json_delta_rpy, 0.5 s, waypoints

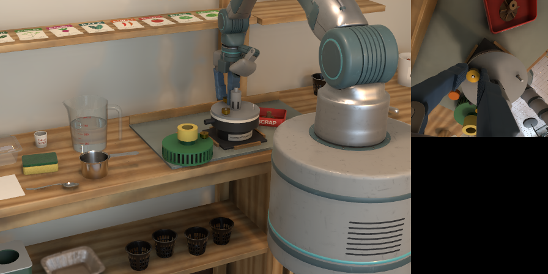R 686 137 115, -1 1 -100, -81 -59 0, 24. Base. Camera -1252 515 867, 90 -14 -41, -15 -99 2

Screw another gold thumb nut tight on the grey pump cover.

{"arm": {"position": {"x": -1.4, "y": 12.4, "z": 0.4}, "rotation": {"roll": -0.2, "pitch": 0.0, "yaw": -65.0}, "grip": 0.18}, "base": {"forward": 0.0, "left": 0.2, "turn_left": 0.0}}
